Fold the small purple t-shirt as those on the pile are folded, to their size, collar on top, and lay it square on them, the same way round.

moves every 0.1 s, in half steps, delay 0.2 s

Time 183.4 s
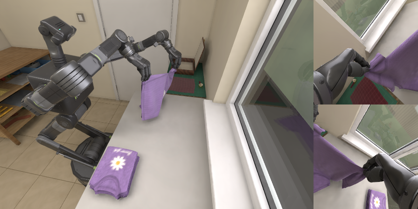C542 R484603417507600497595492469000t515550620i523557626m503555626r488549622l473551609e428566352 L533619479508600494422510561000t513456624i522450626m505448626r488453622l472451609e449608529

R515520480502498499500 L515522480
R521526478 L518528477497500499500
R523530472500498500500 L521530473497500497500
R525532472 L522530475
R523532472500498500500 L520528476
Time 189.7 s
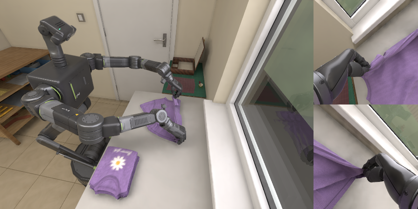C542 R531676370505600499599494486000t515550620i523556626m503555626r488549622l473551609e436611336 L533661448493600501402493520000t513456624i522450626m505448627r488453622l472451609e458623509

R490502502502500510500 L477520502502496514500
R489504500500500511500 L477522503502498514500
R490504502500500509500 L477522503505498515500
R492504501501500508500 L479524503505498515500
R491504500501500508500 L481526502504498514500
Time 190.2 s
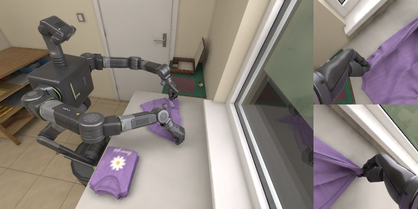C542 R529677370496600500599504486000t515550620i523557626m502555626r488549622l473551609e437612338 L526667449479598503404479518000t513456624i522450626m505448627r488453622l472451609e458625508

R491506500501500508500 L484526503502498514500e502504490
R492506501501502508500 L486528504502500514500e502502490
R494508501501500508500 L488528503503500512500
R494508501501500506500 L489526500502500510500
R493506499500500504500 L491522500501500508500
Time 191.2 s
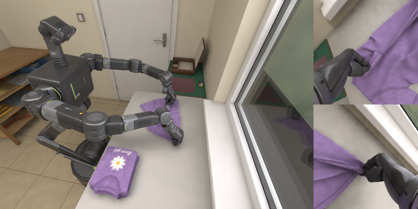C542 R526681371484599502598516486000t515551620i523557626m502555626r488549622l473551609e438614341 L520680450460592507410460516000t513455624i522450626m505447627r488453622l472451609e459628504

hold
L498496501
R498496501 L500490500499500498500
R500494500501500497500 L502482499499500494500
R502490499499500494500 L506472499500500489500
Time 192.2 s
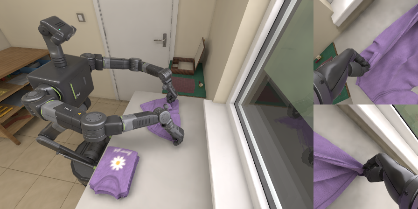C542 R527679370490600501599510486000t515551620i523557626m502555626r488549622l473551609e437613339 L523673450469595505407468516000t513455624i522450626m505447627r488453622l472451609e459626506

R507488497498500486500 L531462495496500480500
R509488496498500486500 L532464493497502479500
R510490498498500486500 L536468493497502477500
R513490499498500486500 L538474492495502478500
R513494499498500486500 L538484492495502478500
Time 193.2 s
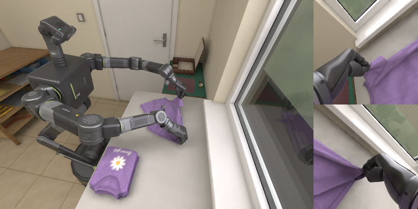C542 R536675369516599498598484487000t515550620i523557626m503555626r488549622l473551609e436613336 L545660446510600498402510520000t513455624i522450626m505447627r488453622l472451609e459624505

R514504496498498486500 L541510493493502475500
R516502497498500486500 L536512493494502476500
R516502497498500486500 L536516493494502476500
R513506499499500487500 L534522494495502478500
R514508496499500487500 L530528493495500478500
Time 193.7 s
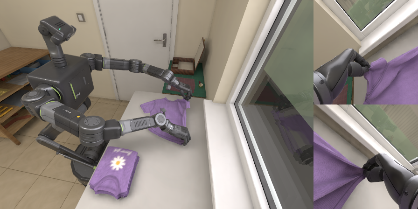C542 R541677368529596496595470488000t515550620i523557626m503555626r488549622l473551609e436616337 L557663444531595493408532521000t513455624i522450626m505447627r488453622l472451609e459630503

R514510496499500487500 L528532494495500478500
R510512498499500487500 L524532494496502482500
R508510499500500489500 L521532497495502485500
R505508498499500494500 L514524498497500488500
R505504498500500496500 L508518499499500492500
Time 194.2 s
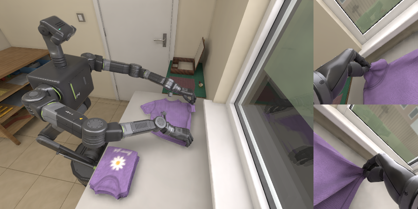C542 R545680367539592495591460489000t515550620i523557626m503555626r488549622l473551609e436622338 L566672442547588489415548521000t513455624i522450626m505447627r488453622l472451609e458637497

hold
R498500501499500498500
L498496501499498498500
hold
R497496499
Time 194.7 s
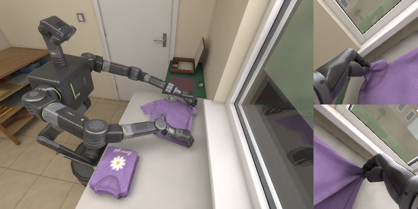C542 R547681367542591495590458489000t515550620i523557626m503555626r488549622l473551609e436623339 L569675442551585487417552521000t513455624i522450626m505447627r488453622l472451609e457639495

hold
Rt506527483i497477489m502488494r500501500l499501500 Lt508462476i496523488m500515492r500498500l500498500
R497494499t503508495i498491495m502499497r499510501l498509501 L496494500t505482490i498505497m499502496r499489501l498492501
R496492500t501482503i499509499m501512499r499517501l499518501 Lt502512500i499486500m498486498r499476502l498481501
R496492500t501471504i499516499m501514499r500519500l500520500 L496492502t502525501i499480501m498481499r499477500l500477500
R496494500501500502500t502467505i499516500m501517500r501512499l501513499 L496494502500502500500t503528502i499479500m500483499r501484499l501485499
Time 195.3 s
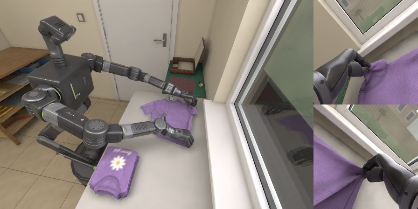C542 R546680367542591495590458489000t514550620i522558626m503557625r487554622l471556610e436623338 L568675442551585488417553520000t513455623i522448626m505445626r487447622l471447610e457640495

R496492500t500481502i500510501m500510501r501509499l501508499 L496492500t501518501i499486499l501492499
R496492500t500494500i500503500m500504500l501505499 L496494500501500502500t500505500i500495499m500497500r501498499l501496499
R496492500t500501500r500504500 L496492500i500500499
R496492500i500499500m500499500 Li500501500l501498500
R496492502501500502500 L496494500
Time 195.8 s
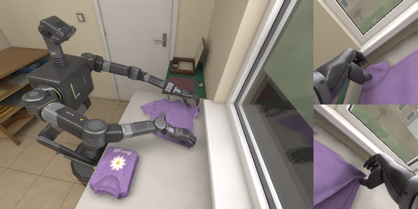C542 R546679367541591495590459489040t515519624i521574625m504574625r488573622l473575609e436622338 L568674442550586488417552521039t515480625i521426625m504426625r488427622l472426609e457639496

L496494500
R498494501
hold
hold
hold
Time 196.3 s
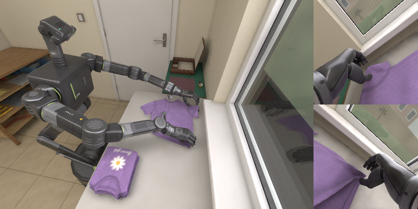C542 R546678367540591496591459489038t515520625i521573626m504573625r488574622l473576609e436621338 L568673442550586488417552521038t515480625i521427625m504427625r488427621l473425609e457639496

R493488503499502503500t500501500i500499500m500499500r500499500l500499500 L491486500502502504500t500498500r500502500l500502500
R485476506500502504500 L482474499501502508500t501489498i500505499m500503499e507474516
R479460512500502509500 L472458501503502512500t500497500i500502500m500503500
R472454517501504513500 L462452504505502515500t500491498i500504499m500503499r500501500l500501500
R468456521502504514500 L450456505506502519500t501482495i500509498m500506499
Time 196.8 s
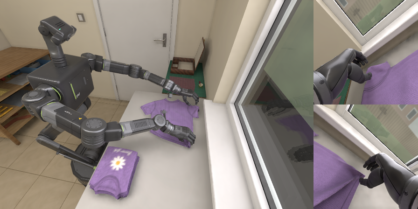C542 R543674368537593495592463488036t516521625i521572626m504572625r488573622l473575609e436617336 L565669442546588488415547522029t516473624i521430625m504429625r488428621l473426609e458634500

R461468521502504514500 L441468504506502519500t500503500i500500501m500500501
R460480524502506514500 L436482504505502517500i500497501m500499501
R461490526502506514500 L433492506503502516500
R461494526501504513500 L429496507503500516500t499506501
R460494524501504513500 L424498507505500515500e488490536
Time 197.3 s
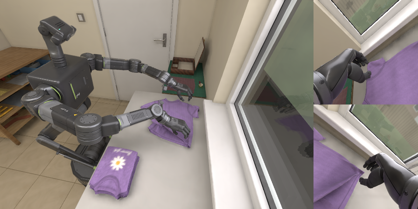C542 R533667375524597495595475483036t516521625i521572626m504572625r488573622l473575609e435609335 L549662443531595492409532525030t515475624i521430625m504430626r488429621l473427609e456630511

R460494524503504512500 L422498506504502514500e488490536
R459496527502504510500e502484504 L420498507504502514500e485494535
R461496526502504510500 L420500507504500514500e486496532
R461496526502504510500 L420498507503500512500
R459498525502504510500 L418498508503502512500
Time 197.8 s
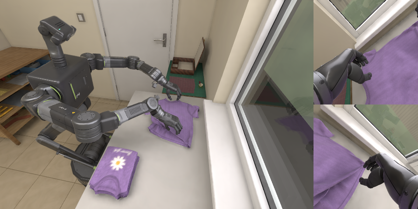C542 R523666381515599496596485479036t516521625i521572626m504572625r488573622l473575609e435605335 L528662445520598495406520527032t515477624i521430625m504430626r488429621l473427609e452628521

R458496523501506508500 L420496507503502512500
R458496523503506507500 L422498506503500512500
R456498524503504507500 L423500503502500510500
R453502523501506508500 L423504503504500509500
R450506524501506508500 L422510506505500511500e489496516
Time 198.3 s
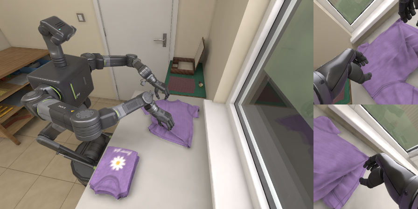C542 R512666388507600498596492474036t516521625i521572626m504572625r488573622l473575609e435604335 L507663447510599497405511528032t515477624i521429625m504430626r488429621l473427609e448628528

R450510524503506507500 L424518505503500512500e489500514
R449514523502506505500 L425524504503500512500e489506514
R452520521501506506500 L429532503502500510500e488512512
R459524520500504504500 L436534504e486514513
R470526516501504502500 L448536506501500502500
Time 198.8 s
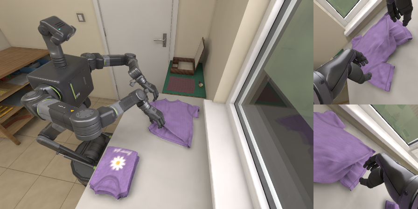C542 R499669394502600499595498469036t516521625i521572626m504572625r488573622l473575609e435604335 L488667448502600500404502528032t515477624i521429625m504430626r488429621l473427609e445628532

R476528510 L458540503
R483526505500502500500 L472534501
R488520503500502500500 L481526502
R495510502 L491514500
hold
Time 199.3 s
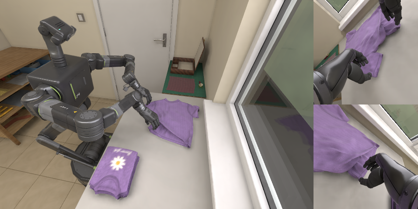C542 R493677397500600499594499466036t516521625i521572626m504572625r488573622l473575609e436608337 L477678450500600500404500528032t515477624i521429625m504430626r488429621l473427609e441633535

L497498499
hold
R499500498 L497498499
R502508495 L499506498
R504516494 L501514497
R506520493 L501518497
R508520492503500501500 L501518497
